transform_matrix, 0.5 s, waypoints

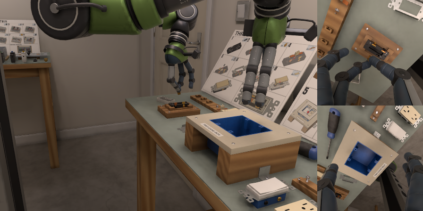R 461 -359 178, -1 0 -100, -77 -64 1, 126, tips 0 -75 146, 12 74 147, -12 74 147. L 467 16 84, 13 -5 -99, -88 -46 -9, 16, tips 0 6 143, 12 -49 147, -12 -4 145. Base. Camera 80 -762 310, 35 88 -32, 93 -37 2
right matrix: 0.643 -0.766 -0.009 0.461 -0.766 -0.643 0.001 -0.359 -0.007 0.006 -1.000 0.178; gripper: 0.126; thumb: 0.000 -0.075 0.146; index: 0.012 0.074 0.147; middle: -0.012 0.074 0.147
left matrix: 0.456 -0.881 0.131 0.467 -0.884 -0.465 -0.047 0.016 0.102 -0.094 -0.990 0.084; gripper: 0.016; thumb: 0.000 0.006 0.143; index: 0.012 -0.049 0.147; middle: -0.012 -0.004 0.145
base: 0.000 0.000 0.000

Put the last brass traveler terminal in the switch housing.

right matrix: 0.643 -0.766 -0.009 0.461 -0.766 -0.643 0.002 -0.359 -0.007 0.006 -1.000 0.178
left matrix: 0.669 -0.742 -0.042 0.454 -0.742 -0.670 0.003 0.009 -0.030 0.030 -0.999 0.062; gripper: 0.013; thumb: 0.000 0.004 0.142; index: 0.012 -0.050 0.147; middle: -0.012 -0.002 0.144
